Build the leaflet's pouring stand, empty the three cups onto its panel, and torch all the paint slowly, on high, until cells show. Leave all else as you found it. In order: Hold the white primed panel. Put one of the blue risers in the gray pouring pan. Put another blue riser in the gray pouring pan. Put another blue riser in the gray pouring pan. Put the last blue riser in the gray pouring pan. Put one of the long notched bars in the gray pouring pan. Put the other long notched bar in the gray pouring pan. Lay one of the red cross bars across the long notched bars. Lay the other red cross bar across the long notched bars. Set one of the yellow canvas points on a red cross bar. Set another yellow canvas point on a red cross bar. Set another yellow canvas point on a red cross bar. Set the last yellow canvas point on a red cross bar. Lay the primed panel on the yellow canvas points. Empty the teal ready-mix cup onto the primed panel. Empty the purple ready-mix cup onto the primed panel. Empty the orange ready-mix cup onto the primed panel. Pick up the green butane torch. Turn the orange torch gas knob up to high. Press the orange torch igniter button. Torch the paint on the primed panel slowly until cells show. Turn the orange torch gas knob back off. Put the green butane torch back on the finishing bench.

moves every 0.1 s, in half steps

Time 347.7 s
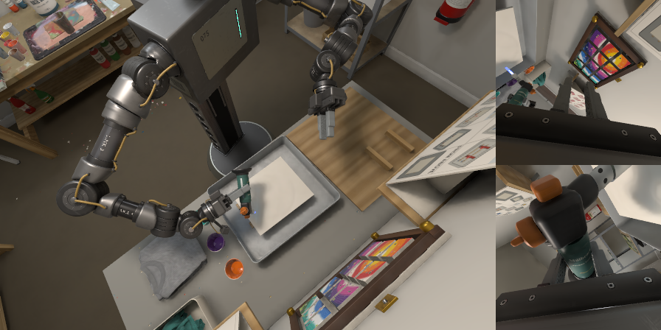C567 R475678303582507557470590531038e362639288 L536651329497526403546415476022e573652448

R494498510
R494498508
R494500508
R494500508
R494498510
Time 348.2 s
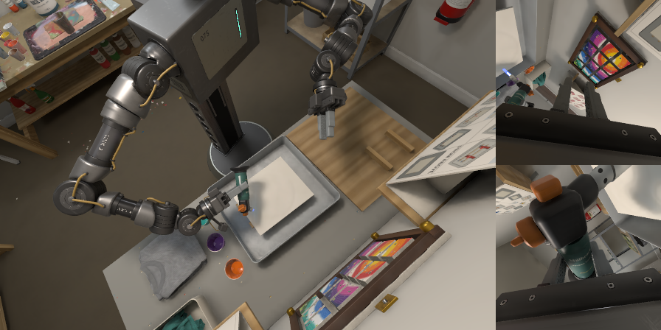C567 R473678305582507557470590531038e361637288 L536651329497526403546415476022e573652448

R494498510
R494498510
R494498508
R494500508
R494500510
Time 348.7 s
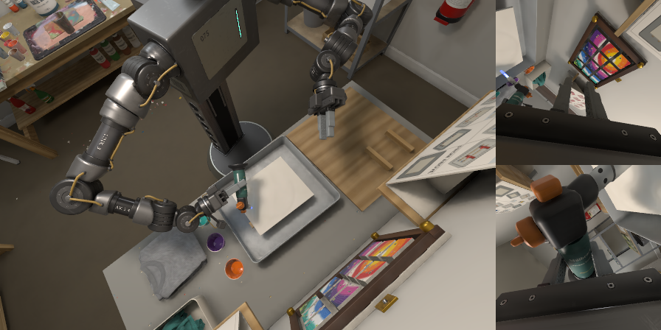C567 R472678307582507557470590531038e360636288 L536651329497526403546415476022e573652448

R494498510
R494498508
R494498508
R494500508
R494500508
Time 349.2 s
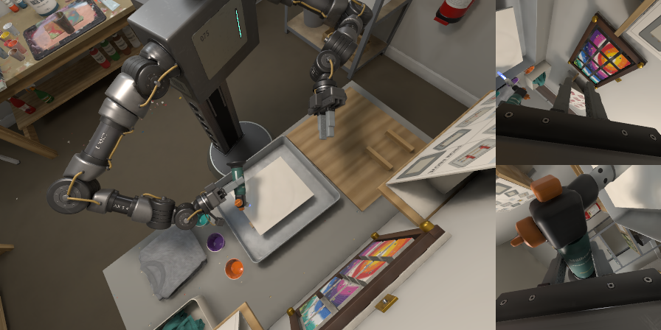C567 R470678309582507557470590531038e359634289 L536651329497526403546415476022e573652448

R494500510
R494498510
R494498510
R494498508
R494498508
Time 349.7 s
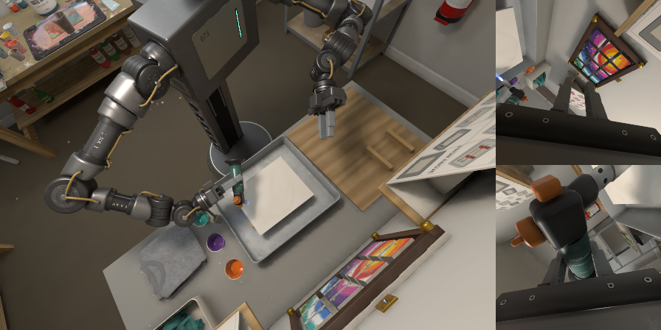C567 R468678312582507557470590531038e358633289 L536651329497526403546415476022e573652448

R494498508
R494500510
R494500510
R494500508
R494498508
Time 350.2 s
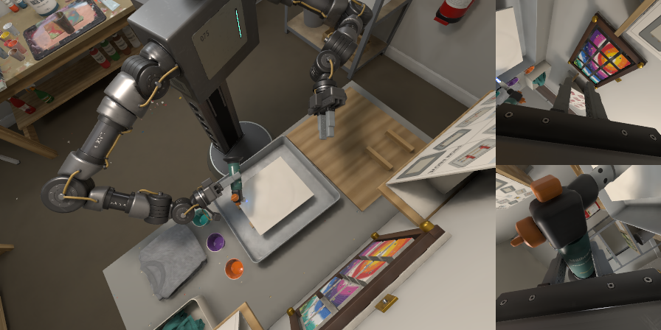C567 R467678314582507557470590531038e357631289 L536651329497526403546415476022e573652448

R494498510
R494500510
R494500508
R494498508
R494498508
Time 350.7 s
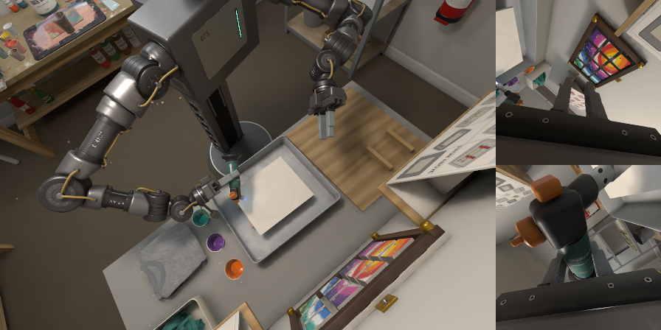C567 R465678316582507557470590531038e357630289 L536651329497526403546415476022e573652448

R494498510
R494498510
R494498510
R494500508
R494500508
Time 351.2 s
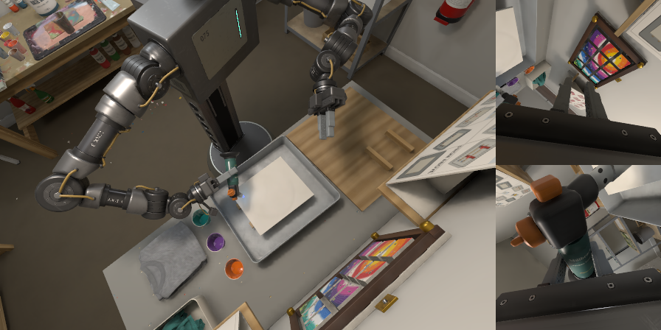C567 R464678318582507557470590531038e356629289 L536651329497526403546415476022e573652448

R494500508
R494498508
R494490506
R496482504
R496472502
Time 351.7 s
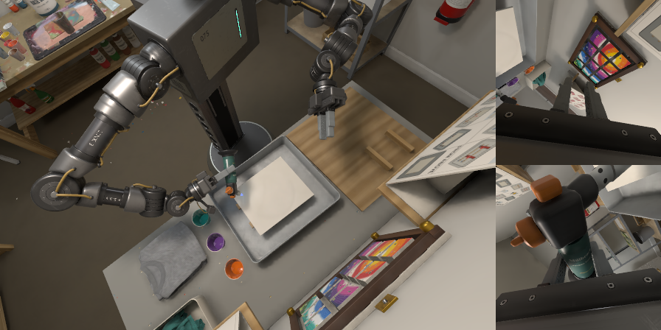C567 R462677320582507557470590531038e355626289 L536651329497526403546415476022e573652448

R496466500
R496476500
R498490500
hold
hold
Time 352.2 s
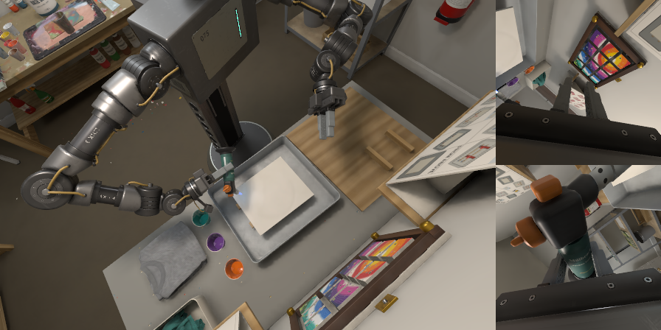C567 R462672320582507557470590531038e355621289 L536651329497526403546415476022e573652448

R510490500494500500500
R522486500484502500500
R542496496468504502500
R560512492456504502500
R570520490448504502500
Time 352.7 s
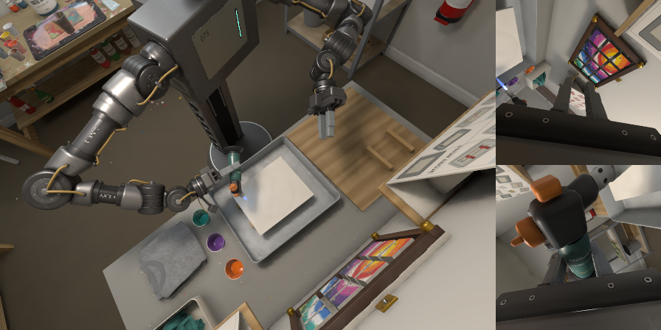C567 R468671319583517554470594517038e356624289 L536651329497526403546415476022e573652448

R574524488446506504500
R572522488446506504500
R570520488446506504500e554560484
R570520490446506504500
R572520488446506504500
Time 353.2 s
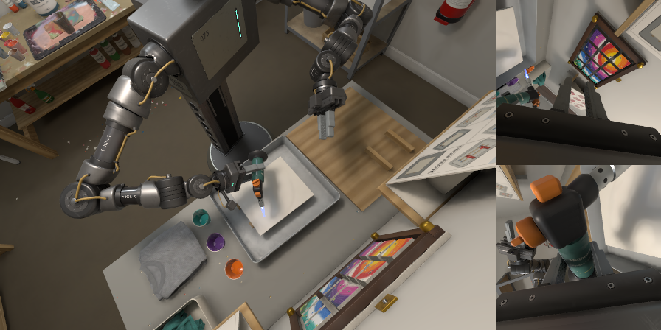C567 R489678316584543533467589468038e369641285 L536651329497526403546415476022e573652448

R572520486448506504500
R570520486446506502500
R570518486446506502500 L492506500
R570516486448508504500 L480516500
R572516486446508504500 L462530500
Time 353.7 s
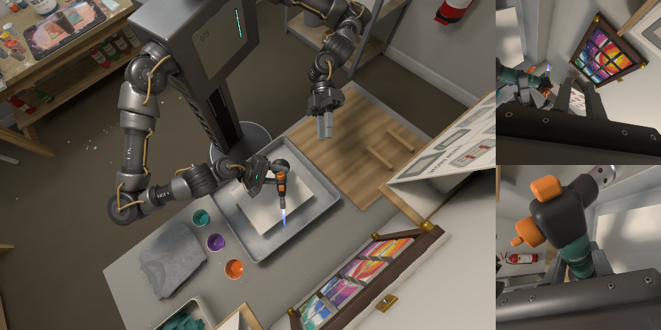C567 R506683312584554508463566435038e393656283 L535652329497526403546415476022e573654448

R570516486446506504500 L452540498
R566514488450506502500 L452542498e474542488
R560512488454506502500 L458534498
R542510492466504502500 L470522500
R526508496478502502500 L482514500
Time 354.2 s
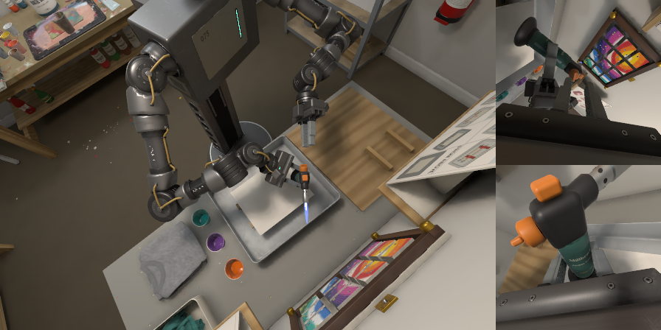C567 R524687309582553477457528414038e413668288 L524662328497526403546415476022e567663445

R510504498490502500500 L490506500
hold
hold
R500500500
hold
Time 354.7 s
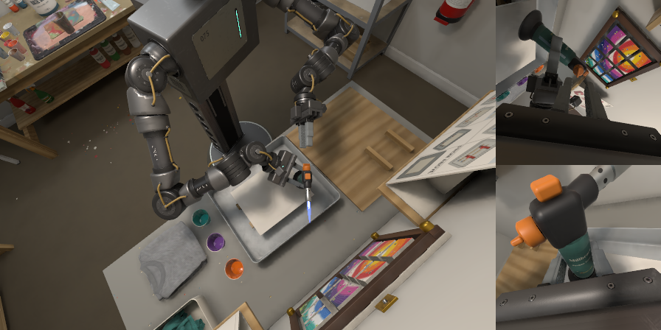C567 R525687309581552474457524413038e414670290 L523663328497526403546415476022e566665445

hold
L500504486
L498508472502500500500
L496510460
L498510454
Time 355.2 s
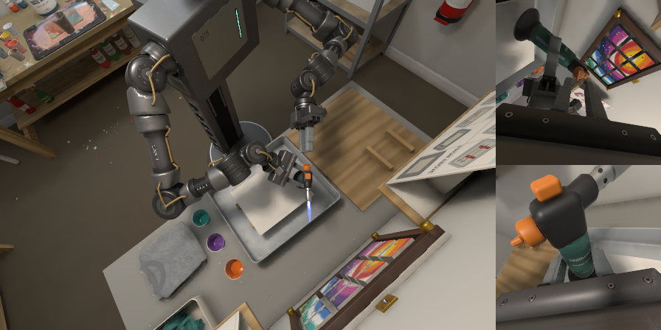C567 R526688309581552474457525413038e414670290 L523664323497526404546415475022e564665441

L498512458
L498510466
L498508474
L500504480
L500502488
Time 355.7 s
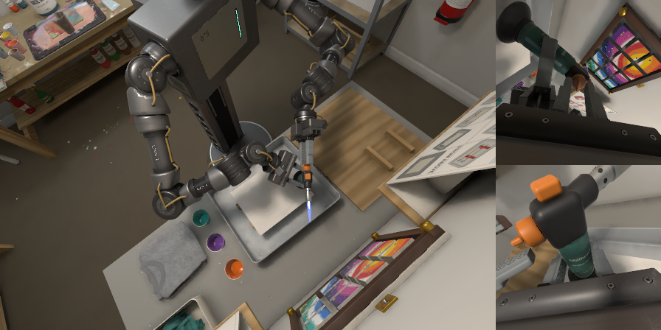C567 R526688309581552474457525413038e414670290 L522666314497527404546415475022e561666434

hold
hold
L500500502500500500478
L500500502
hold
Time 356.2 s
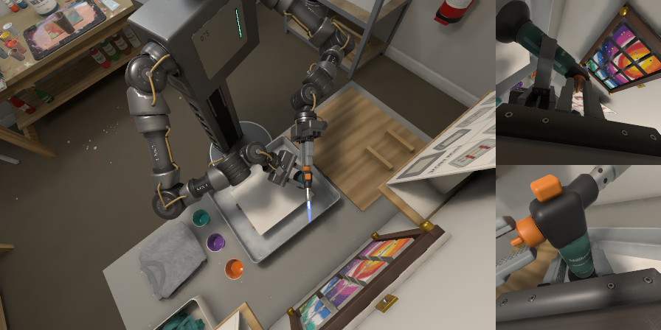C567 R526688309581552474457525413038e414670290 L522667314497527404546415475009e560666434

hold
hold
hold
L500500502500500498500
L500500500500504484500
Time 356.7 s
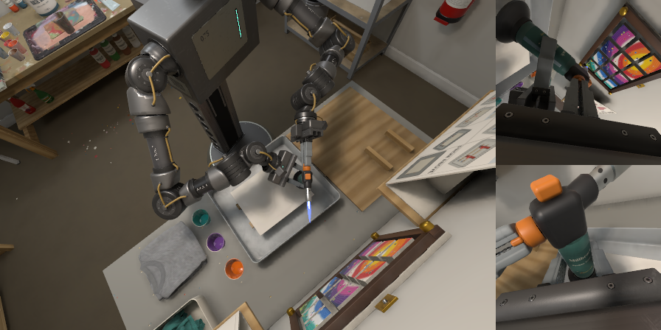C567 R526688308581552474457525413038e414670290 L522666314497527404546415475004e560666434

L500500500500508466500
L500500500498516442500
L500500500498520424500
L500500502498524414500e524452492
L500500502498524412500
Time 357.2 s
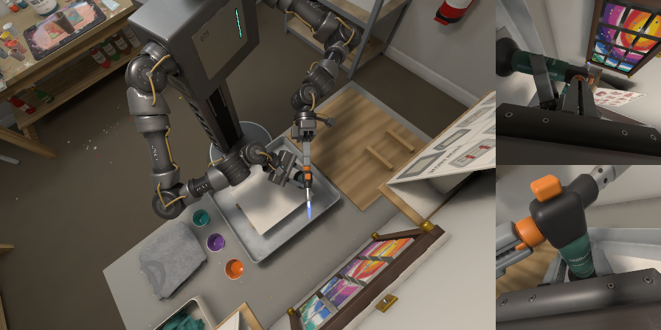C567 R526687308582552474457525413038e414670290 L522666314497527404502404473004e565658433

L500500500498524412500
L500500500498524412500
L500500500496524412500e516452488
L500500500496524412500
L500500502498524412500
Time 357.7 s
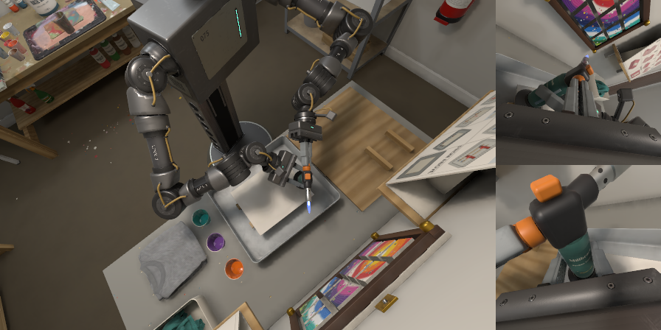C567 R526687308582552474457525413038e414670290 L522666314497527404423438485004e569646430

L500500500498524414500
L500500500498522420500
L500500500498520430500
L500500500498514446500
L500500500498510466500
